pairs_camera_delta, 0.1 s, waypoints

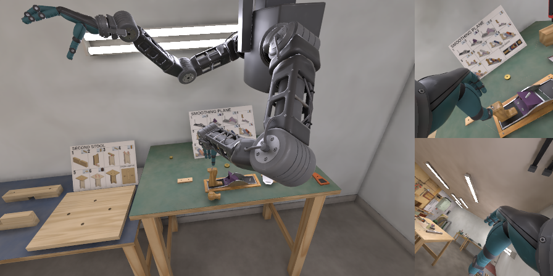R -456 -289 547, -67 74 -9, -53 -56 -64, 96, tips 15 -12 123, 21 106 124, 4 106 125, -13 107 122. L 24 102 895, 6 86 50, 11 50 -86, 40, tips 15 -20 125, 21 -75 125, 4 -75 125, -12 -74 122. Base. Camera 680, -5 -88 -47

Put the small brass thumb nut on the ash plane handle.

R: position x=+0 y=-1 z=+0 rotation rx=+0.2 ry=-0.6 rz=+0.3 thumb thumb_x=+0 thumb_y=+0 thumb_z=+0 index index_x=+0 index_y=+0 index_z=+0 middle middle_x=+0 middle_y=+0 middle_z=+0 ring ring_x=+0 ring_y=+0 ring_z=+0 | L: position x=+1 y=+0 z=+0 grip=-6 thumb thumb_x=+0 thumb_y=-4 thumb_z=+0 index index_x=+0 index_y=+4 index_z=+0 middle middle_x=+0 middle_y=+2 middle_z=+0 ring ring_x=+0 ring_y=+2 ring_z=+0 | base forward=+0 left=+0 turn_left=+0.0
